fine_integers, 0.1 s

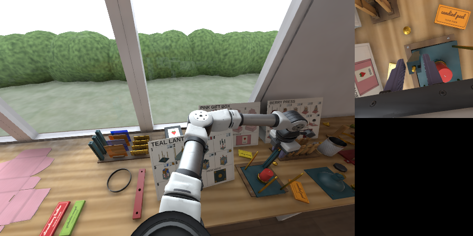R 548 -561 163, 0 -30 -96, -100 1 0, 34. Base. Head -7 39. Camera 255 -11 674, 77 -9 -63, -12 -99 0
54846,-56082,16301,20489,-20717,3130,3370,0,0,0,-1219,6795

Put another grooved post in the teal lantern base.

54999,-55261,20581,20546,-20680,3146,3971,-1,9,0,-1237,6792
